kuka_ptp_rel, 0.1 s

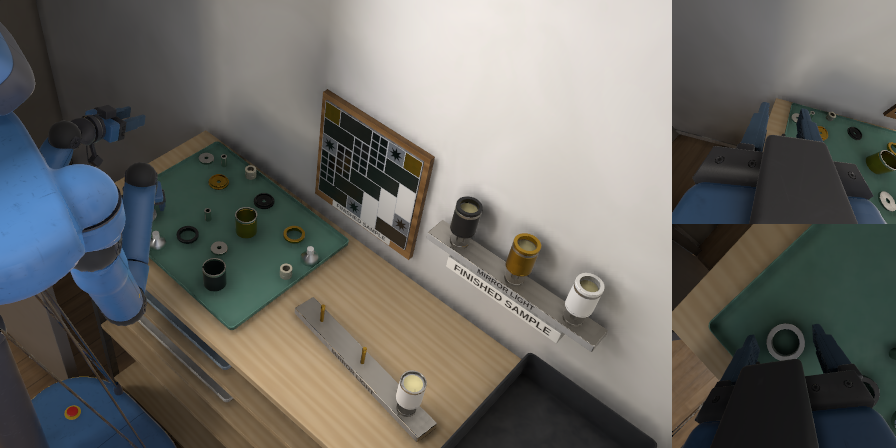R joints -43 13 102 7 -90 -15, 438 155 37, 22 37 -90, 86 -51 0, 78. L joints 8 -11 142 0 -60 0, 518 272 233, 94 12 -32, 12 -99 0, 42. Torso joints 680. Base. Camera -368 -1126 1573, 54 42 -73, 68 -73 8

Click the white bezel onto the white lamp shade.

R: PTP_REL {A1 -0.02, A2 -0.09, A3 -0.27, A4 -0.01, A5 0.36, A6 -0.02}
